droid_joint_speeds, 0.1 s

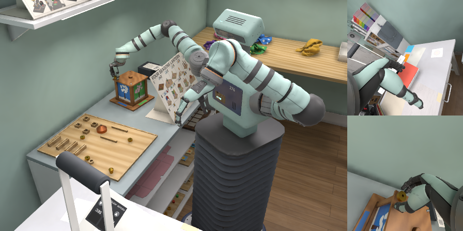R joints 71 115 -102 88 -126 63 -106, 281 -741 171, -1 0 -100, 3 -100 0, 35, tips 12 16 105, 20 63 105, 6 63 105. L joints 114 80 -65 97 131 -113 82, 470 260 512, 0 0 -100, -100 0 0, 81, tips 13 10 103, 18 -89 104, 3 -90 105. Torso joints 308. Base. Camera 952 886 1036, -46 -69 -55, -83 55 0

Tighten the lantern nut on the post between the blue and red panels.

[-0.08, 0.26, -0.21, -0.02, 1.16, -1.56, -1.67, 0.56, 0.000, 0.000, 0.000, 0.000, 0.000, 0.000, 0.000, 0.000, 0.000, 0.00, 0.00, 0.00, 0.00, 0.00, 0.00, 0.00, 0.00, 0.000, 0.000, 0.000, 0.000, 0.000, 0.000, 0.000, 0.000, 0.000, 0.000, 0.000, 0.000, 0.00]
